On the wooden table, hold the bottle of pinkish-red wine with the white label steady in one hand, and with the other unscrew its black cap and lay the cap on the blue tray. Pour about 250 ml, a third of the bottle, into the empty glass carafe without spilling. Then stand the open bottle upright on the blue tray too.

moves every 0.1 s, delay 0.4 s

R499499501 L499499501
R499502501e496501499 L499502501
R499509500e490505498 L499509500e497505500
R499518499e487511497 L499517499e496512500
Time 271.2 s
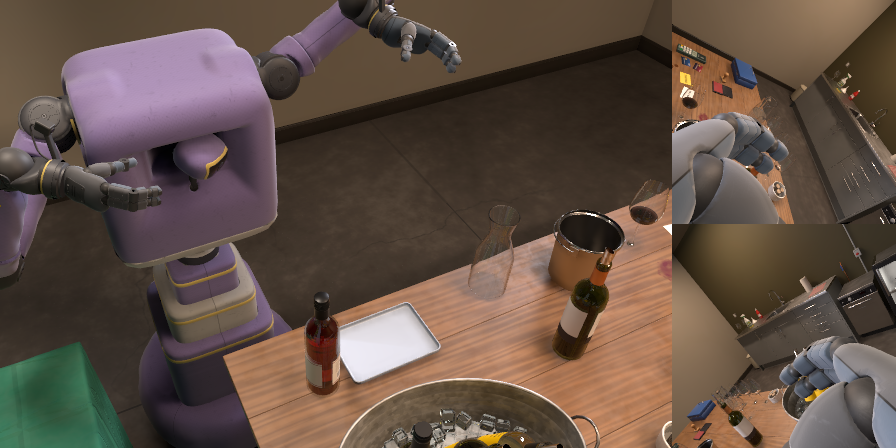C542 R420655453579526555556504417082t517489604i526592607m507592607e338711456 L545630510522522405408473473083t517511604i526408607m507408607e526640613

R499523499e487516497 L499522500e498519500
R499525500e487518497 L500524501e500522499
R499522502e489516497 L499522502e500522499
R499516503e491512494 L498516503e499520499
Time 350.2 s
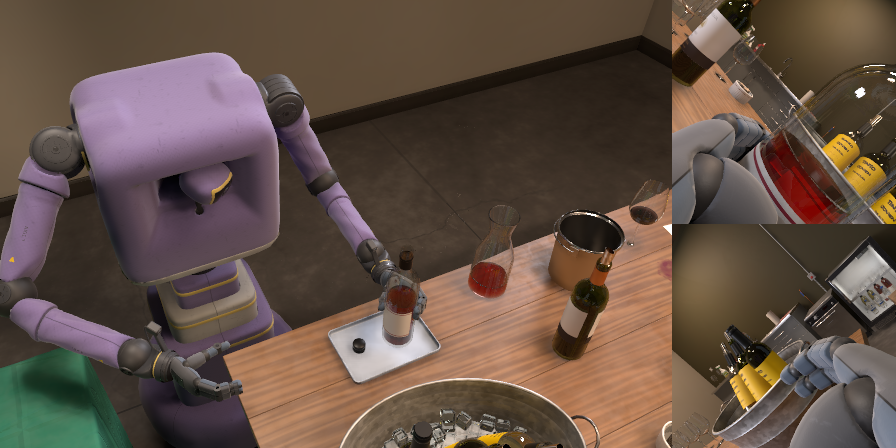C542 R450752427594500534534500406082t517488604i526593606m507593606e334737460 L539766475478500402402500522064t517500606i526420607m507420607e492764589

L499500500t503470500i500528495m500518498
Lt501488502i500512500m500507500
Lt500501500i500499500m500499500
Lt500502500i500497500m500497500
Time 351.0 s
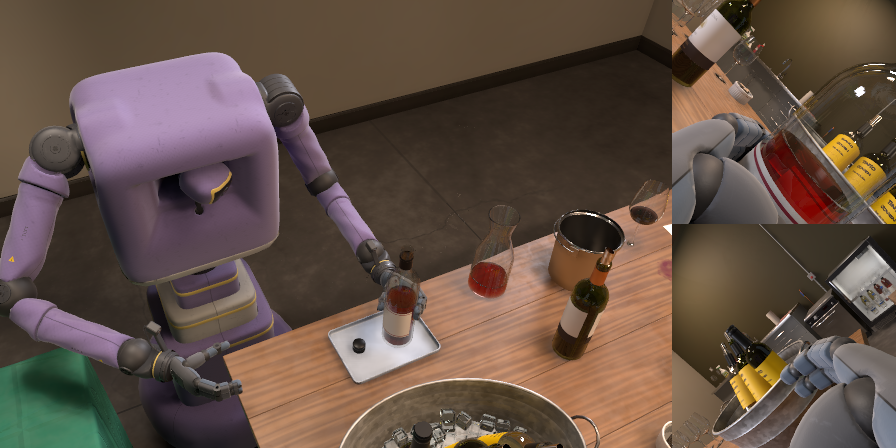C542 R449752427594500534534500406082t517488604i526593606m507593606e334737460 L539766475478500402402500522071t518504606i526417607m507417607e492764588

Li500498500m500498500
L500499504i500501500m500501500
L501498510t500499500
L504498520
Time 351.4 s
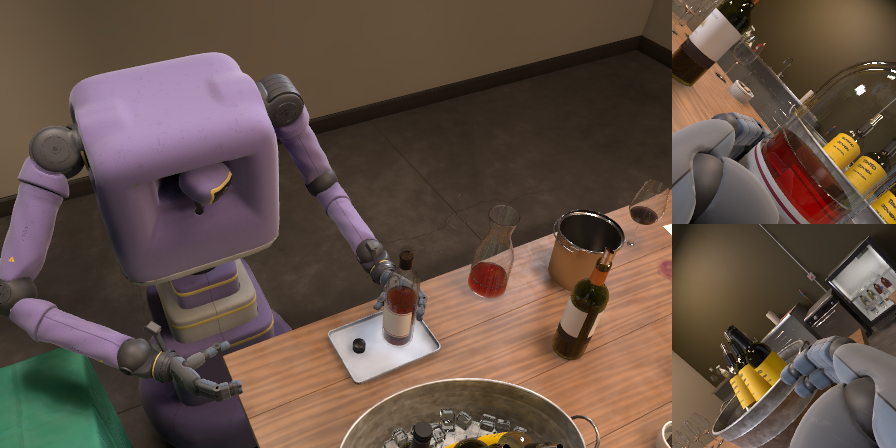C542 R450752427594500534534500406082t517488604i526593606m507593606e334737460 L539767475478501402402500522083t517510604i526408607m507408607e492764589

L506498528
L507498535
L508496540
L509490541
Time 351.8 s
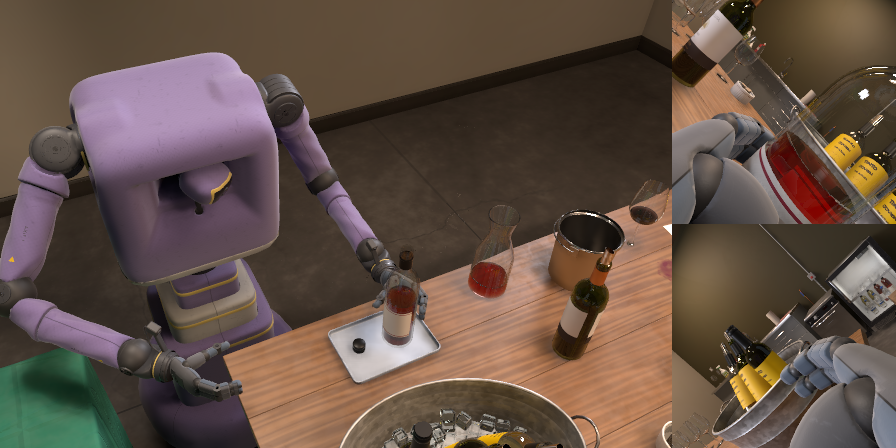C542 R450752427594500534534500406082t517488604i526593606m507593606e334737460 L539767478478501402402500522083t517512604i526408607m507408607e492763593

L508484539
L506478534
L505475528
L504478520
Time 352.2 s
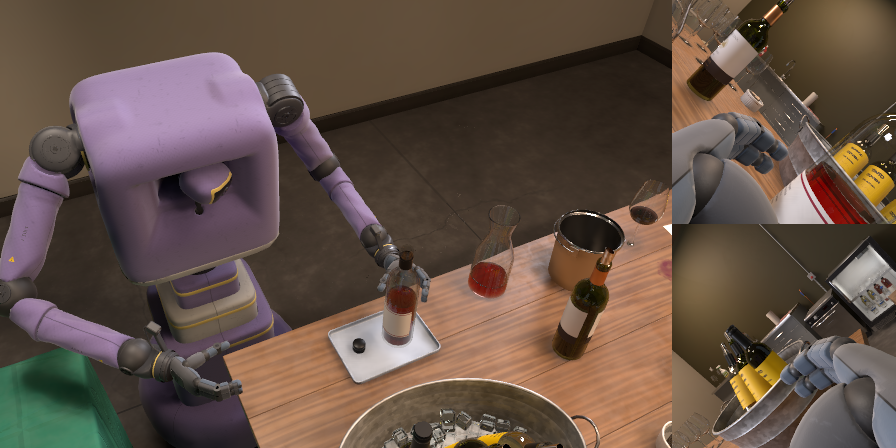C542 R450752427594500534534500406082t517488604i526593606m507593606e334737460 L543766493478501402402500522083t517511604i526408607m507408607e494757607

L503484513
L501491507
hold
hold
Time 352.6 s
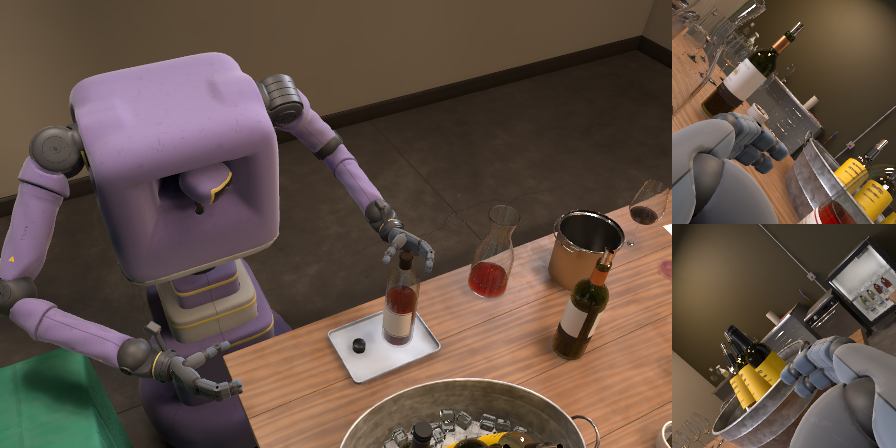C542 R450752427594500534534500406082t517488604i526593606m507593606e334737460 L546757507478501402402500522083t517511604i526408607m507408607e496750619

hold
hold
hold
L500499501
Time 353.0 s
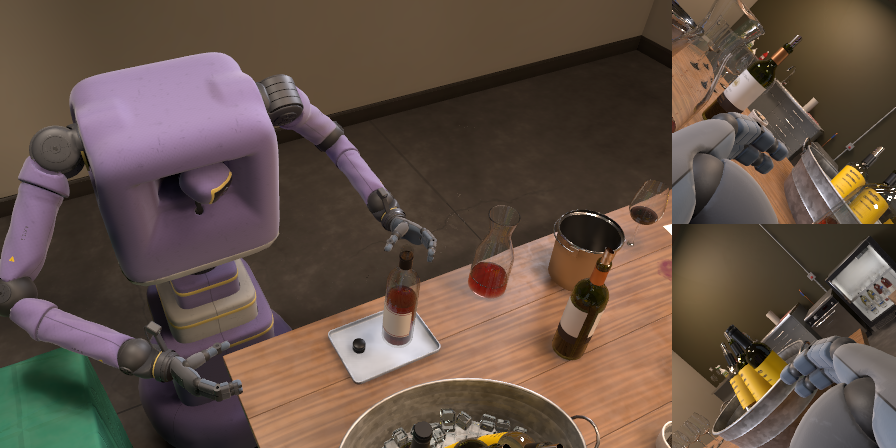C542 R450752427594500534534500406082t517488604i526593606m507593606e334737460 L546754509478501402402500522083t517511604i526408607m507408607e496748621

hold
hold
hold
hold
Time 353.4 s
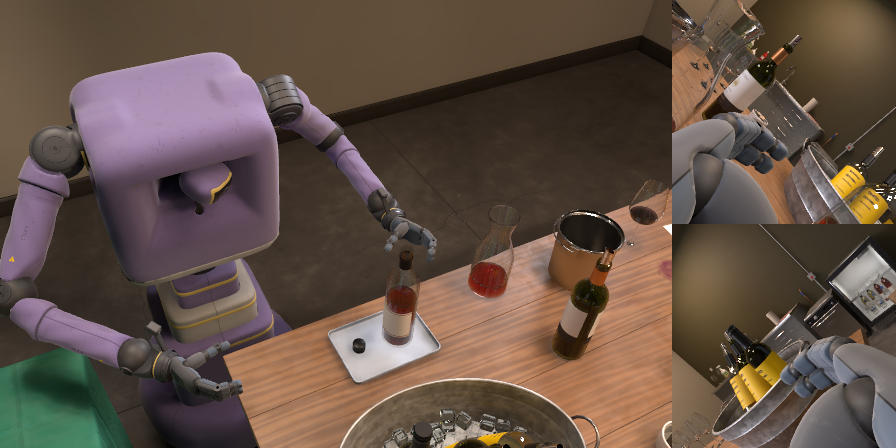C542 R450752427594500534534500406082t517488604i526593606m507593606e334737460 L546754509478501402402500522083t517511604i526408607m507408607e496748621

hold
hold
hold
hold
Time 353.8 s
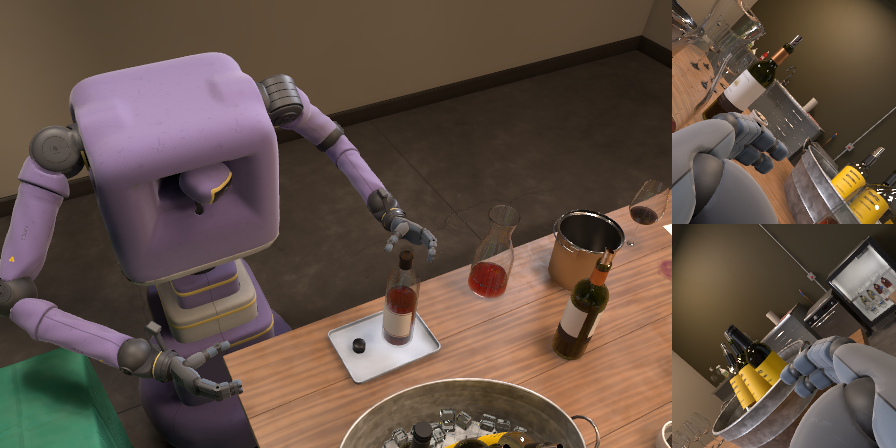C542 R450752427594500534534500406082t517488604i526593606m507593606e334737460 L546754509478501402402500522083t517511604i526408607m507408607e496748621

hold
hold
hold
hold
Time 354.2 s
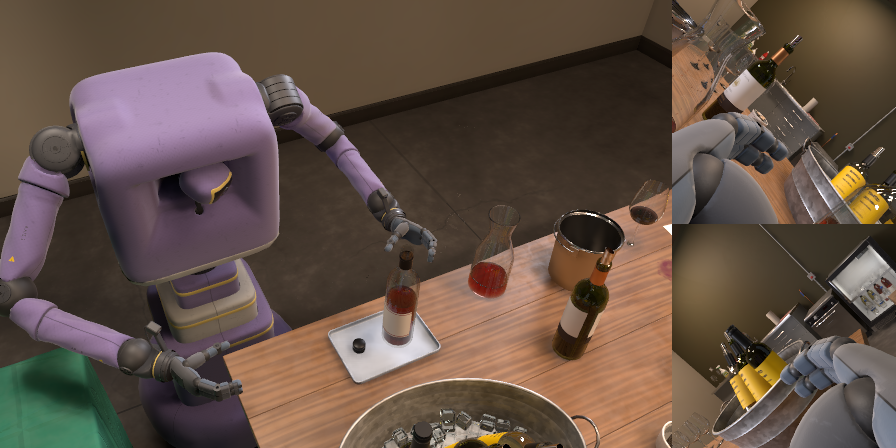C542 R450752427594500534534500406082t517488604i526593606m507593606e334737460 L546754509478501402402500522083t517511604i526408607m507408607e496748621

hold
hold
hold
hold
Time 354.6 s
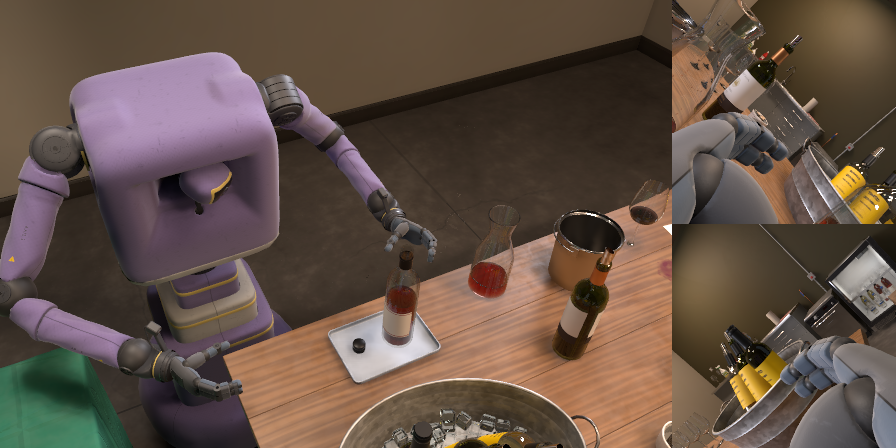C542 R450752427594500534534500406082t517488604i526593606m507593606e334737460 L546754509478501402402500522083t517511604i526408607m507408607e496748621

hold
hold
hold
hold
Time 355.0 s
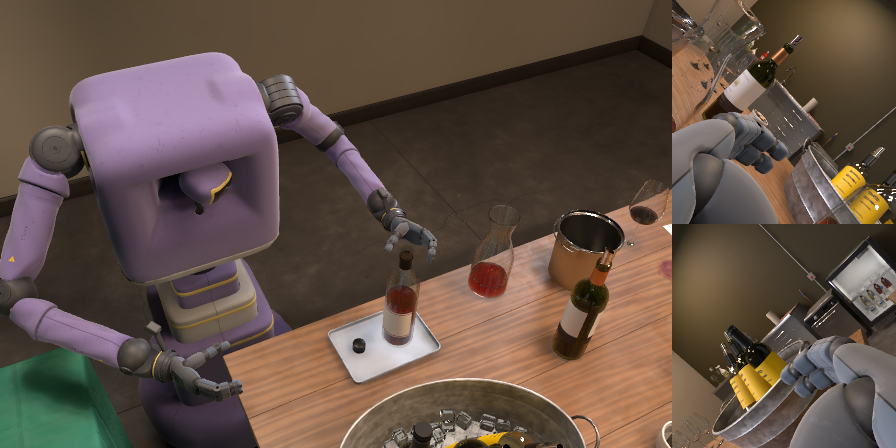C542 R450752427594500534534500406082t517488604i526593606m507593606e334737460 L546754509478501402402500522083t517511604i526408607m507408607e496748621

hold
hold
hold
hold
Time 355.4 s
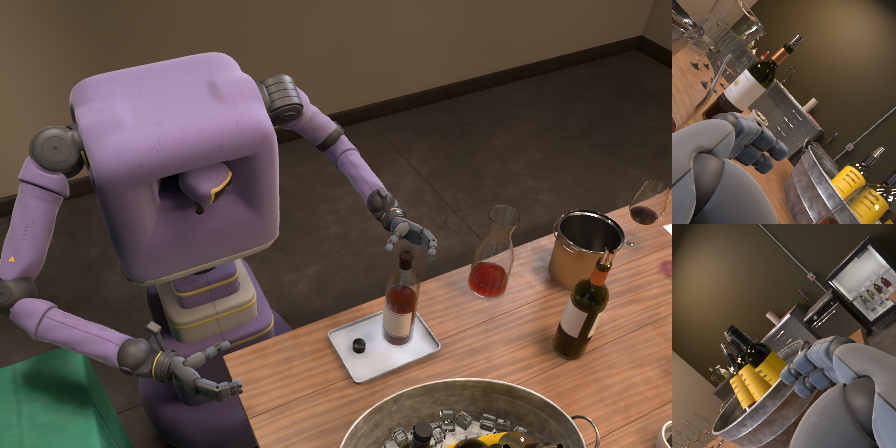C542 R450752427594500534534500406082t517488604i526593606m507593606e334737460 L546754509478501402402500522083t517511604i526408607m507408607e496748621

done
